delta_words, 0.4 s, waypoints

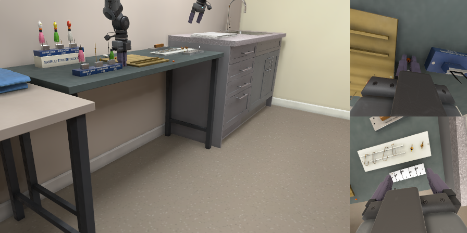R 140 57 2113, -27 94 21, 61 0 80, 94. L -271 267 1483, 0 100 0, -56 0 -83, 13. Base. Camera 1099, 1 35 94, 100 -3 0

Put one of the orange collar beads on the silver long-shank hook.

R right 0 L up 6 tipaway 0 close 4
